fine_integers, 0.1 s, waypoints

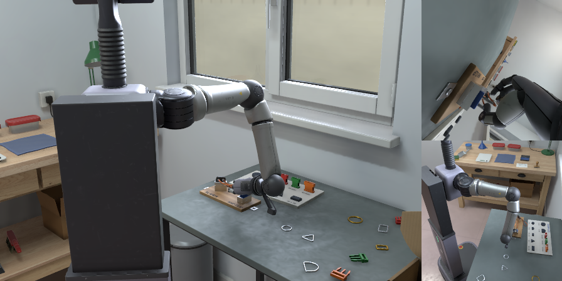R 311 -367 60, 91 -8 -40, 9 100 0, 12, tips 14 22 91, 14 56 92, 5 37 62, -8 34 55. Base. Camera -1234 -214 742, 95 -3 -31, -4 -100 -2
31096,-36743,5956,902,19836,-577,1197,1399,2201,9070,1441,5641,9171,512,3674,6215,-833,3377,5517,0,0,0

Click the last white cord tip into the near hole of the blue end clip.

31150,-36766,6220,1073,23005,-412,1239,1407,2160,9073,1502,5553,9234,509,3717,6114,-833,3393,5507,-3,30,1
